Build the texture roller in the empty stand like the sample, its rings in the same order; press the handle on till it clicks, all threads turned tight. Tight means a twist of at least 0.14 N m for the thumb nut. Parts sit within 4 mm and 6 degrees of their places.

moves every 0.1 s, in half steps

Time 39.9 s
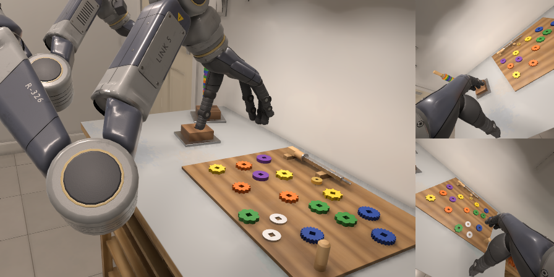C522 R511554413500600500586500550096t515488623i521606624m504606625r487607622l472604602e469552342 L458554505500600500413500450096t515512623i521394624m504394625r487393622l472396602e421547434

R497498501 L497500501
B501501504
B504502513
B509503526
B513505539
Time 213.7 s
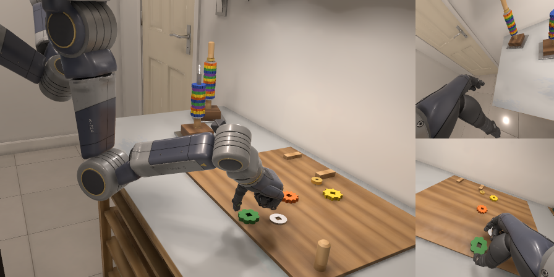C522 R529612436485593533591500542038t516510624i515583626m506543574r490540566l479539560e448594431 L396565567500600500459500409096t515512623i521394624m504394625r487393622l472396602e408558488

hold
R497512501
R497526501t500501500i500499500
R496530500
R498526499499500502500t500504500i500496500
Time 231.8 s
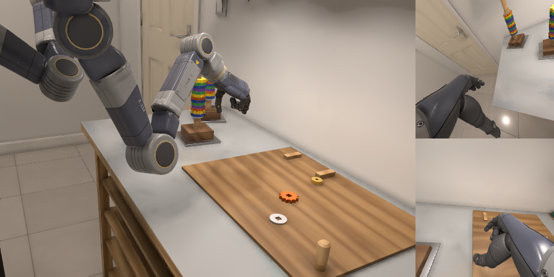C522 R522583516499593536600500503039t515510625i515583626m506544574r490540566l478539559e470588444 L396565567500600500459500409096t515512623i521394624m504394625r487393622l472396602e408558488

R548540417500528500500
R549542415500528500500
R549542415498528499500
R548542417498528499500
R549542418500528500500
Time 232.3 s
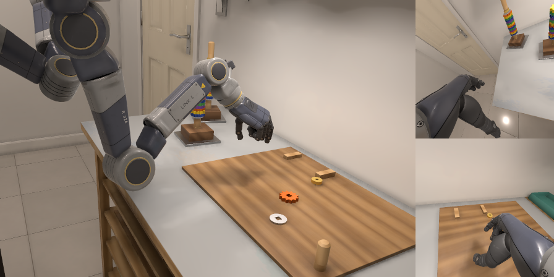C522 R536595492508593535597501476039t515510625i515583626m506544574r490540566l479539559e458593437 L396565567500600500459500409096t515512623i521394624m504394625r487393622l472396602e408558488

R549542418500528500500
R548540417498528499500
R547540418499528497500
R541536427501526498500
R535530437500522500500
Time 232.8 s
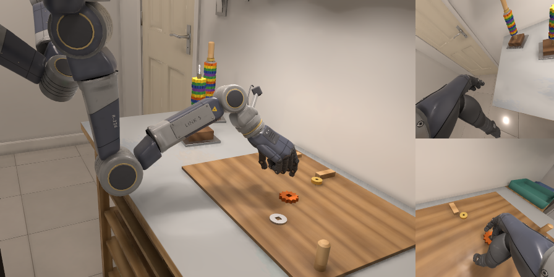C522 R550607470517593532587501451039t515510625i515584626m506544574r490540566l479539559e454594435 L396565567500600500459500409096t515512623i521394624m504394625r487393622l472396602e408558488

R527522451498516499500
R520514463500512500500
R512508477500508500500
R505504487499506497500
R501502494
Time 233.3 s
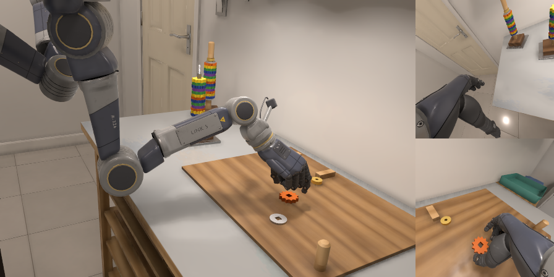C522 R556611461520593530582501443039t515510625i515584626m506544574r490540566l479539559e455593435 L396565567500600500459500409096t515512623i521394624m504394625r487393622l472396602e408558488

R499500497500500500500
R498498499
Re504498493
hold
hold
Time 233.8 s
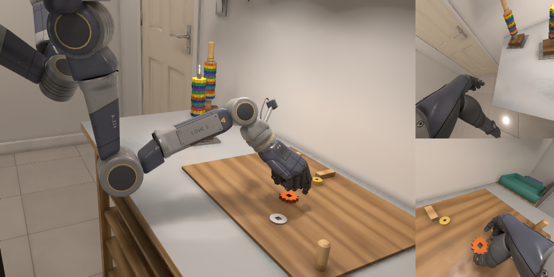C522 R556612460521593530582500442039t515510625i515584626m506544574r490540566l479539559e455593434 L396565567500600500459500409096t515512623i521394624m504394625r487393622l472396602e408557488

hold
R497510498
R497524498500502500500i500501500
R497528498t500504500i501496500m500500499
R497526498t499502500i500498500m500499500
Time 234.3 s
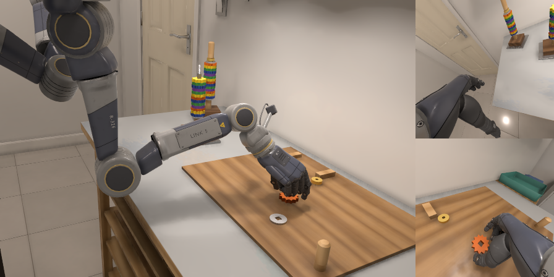C522 R556616460521593529581500442038t515510625i515583626m506544574r490540566l479539559e453594434 L396565567500600500459500409096t515512623i521394624m504394625r487393622l472396602e408558488

R497518498t500504500i500496500
R498508499t500504500i500495500m500500501
R498502499
hold
Rt500504500i500494500
hold
